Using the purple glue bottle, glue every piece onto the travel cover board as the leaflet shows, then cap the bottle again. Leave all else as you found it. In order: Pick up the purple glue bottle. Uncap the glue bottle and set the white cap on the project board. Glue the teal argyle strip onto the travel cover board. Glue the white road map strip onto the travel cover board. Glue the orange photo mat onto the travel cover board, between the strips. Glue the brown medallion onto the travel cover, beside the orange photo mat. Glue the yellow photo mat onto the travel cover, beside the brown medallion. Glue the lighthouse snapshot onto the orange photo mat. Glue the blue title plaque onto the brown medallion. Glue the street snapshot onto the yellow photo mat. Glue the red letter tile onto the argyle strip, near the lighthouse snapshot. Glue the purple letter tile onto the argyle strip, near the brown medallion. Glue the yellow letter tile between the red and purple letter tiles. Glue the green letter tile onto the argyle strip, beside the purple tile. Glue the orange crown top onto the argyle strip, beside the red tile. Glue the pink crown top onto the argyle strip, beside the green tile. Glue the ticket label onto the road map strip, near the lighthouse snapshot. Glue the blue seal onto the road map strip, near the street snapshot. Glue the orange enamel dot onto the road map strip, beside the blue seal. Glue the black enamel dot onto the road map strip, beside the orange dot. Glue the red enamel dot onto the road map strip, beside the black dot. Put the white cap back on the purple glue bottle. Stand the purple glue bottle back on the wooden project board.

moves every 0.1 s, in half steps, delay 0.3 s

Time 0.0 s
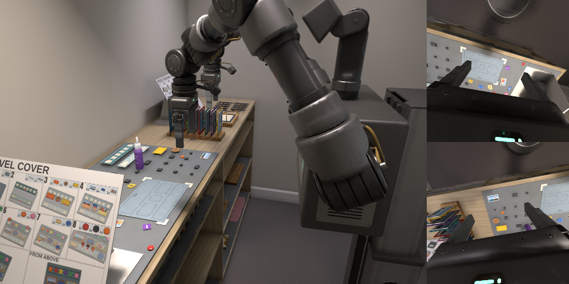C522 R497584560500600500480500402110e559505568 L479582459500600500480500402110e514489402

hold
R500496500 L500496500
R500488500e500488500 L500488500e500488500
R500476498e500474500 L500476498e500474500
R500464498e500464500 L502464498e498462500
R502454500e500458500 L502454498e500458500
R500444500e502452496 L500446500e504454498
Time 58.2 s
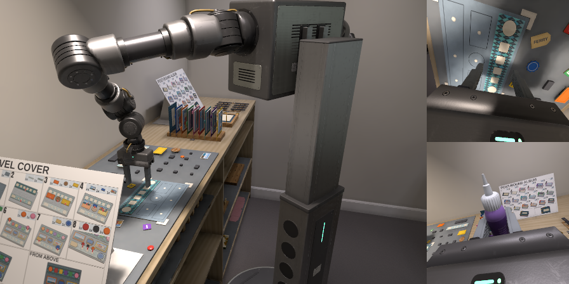C522 R523562655404514524524500597032e650534639 L434634480500600500402500521062e419524435

L502498504
hold
hold
hold
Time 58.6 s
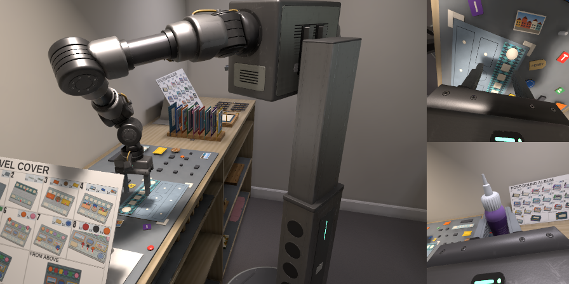C522 R512561651403514518518500598032e641534644 L436635471500600500401500515062e424524426

hold
hold
hold
hold
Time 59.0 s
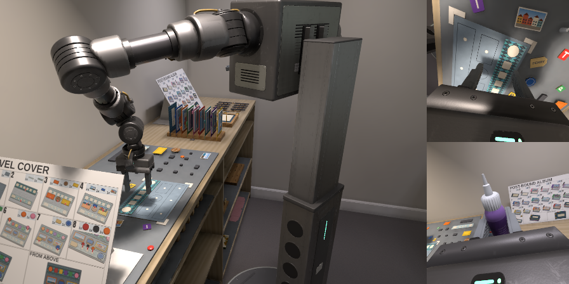C522 R513561652403514518518500598032e641534644 L436634472500600500401500515062e424524426

hold
hold
L486496543500502500500
L474494586500502500497
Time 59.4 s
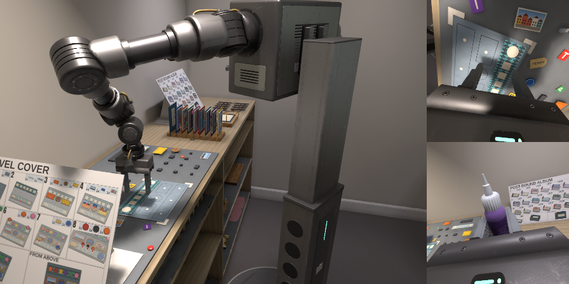C522 R513561652403514518518500598032e641534644 L436634472500600500401500515062e424524426

L466494609500504500500
L468496616
L468496614500504500500e471504608
L468496612500504500497e477502608
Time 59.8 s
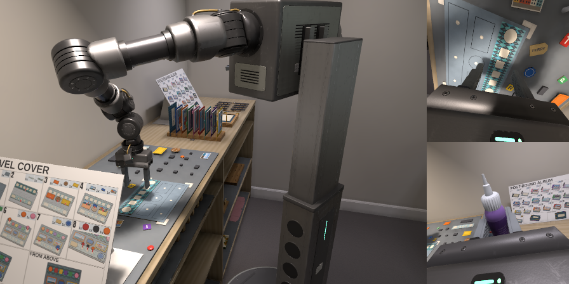C522 R513561652403514518518500598032e641534644 L432634486500600500401500517059e418527439

L468496610
L469498608500504500500
L468498610
L468496614500504502497
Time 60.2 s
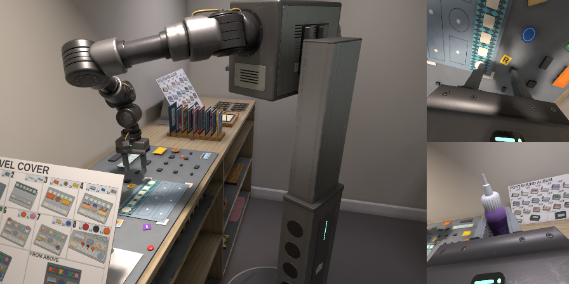C522 R513561652403514518518500598032e641534644 L425633511500600500402500519056e414528462

L468496612500504502500
L468496614e517498608
L468498610500504500500
L469496608
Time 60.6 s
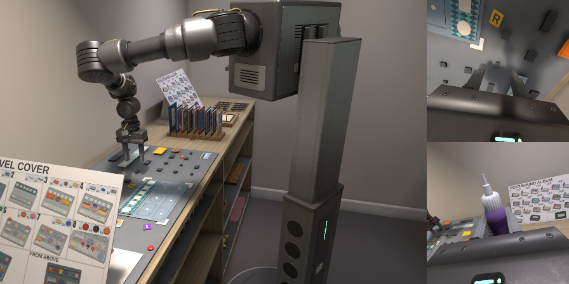C522 R513561652403514518518500598032e641534644 L418632535500600500403500522053e415530484

L466496609502504502500
L469498604502504502500
L480498565
hold
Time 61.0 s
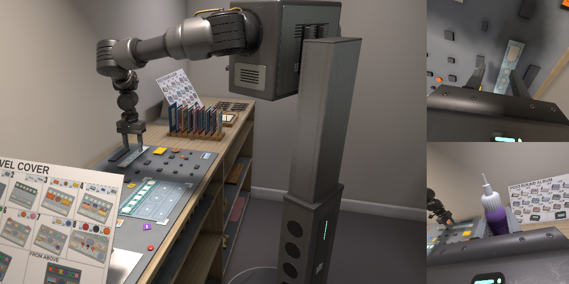C522 R513561652403514518518500598032e641534644 L411632559501600500403501525053e422531508

L498500498
hold
hold
hold
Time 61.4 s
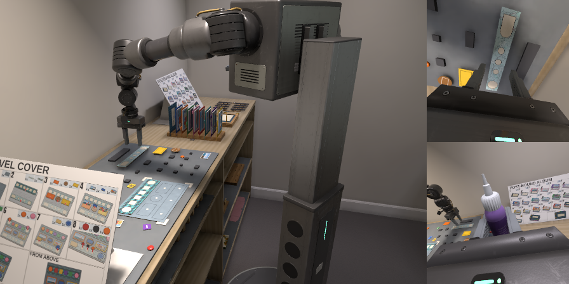C522 R513562652403514518518500598032e641534644 L409632567500600500403500526053e426532517

L500542500
L498576498498500500500
L500570496
L498536500
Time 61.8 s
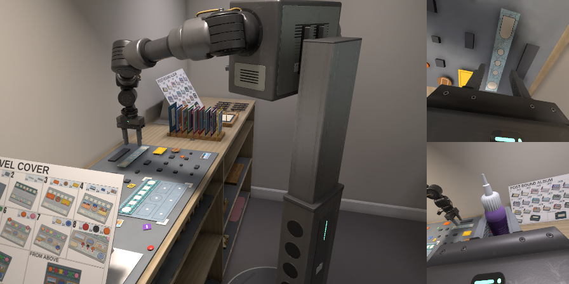C522 R513561652403514518518500598032e641534644 L409635567500600501403500526053e427534517

L500518498
L500508500
hold
L500500500
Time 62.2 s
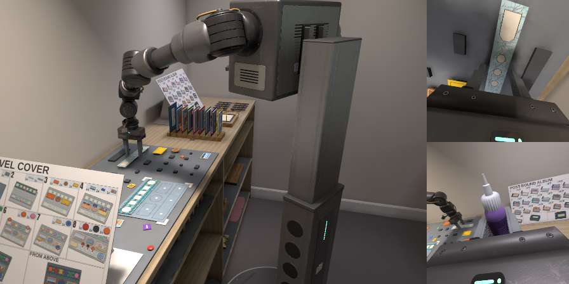C522 R513561652403514518518500598032e641534644 L408645567500600499403500526053e433541522

hold
L500500498500500500483
hold
hold
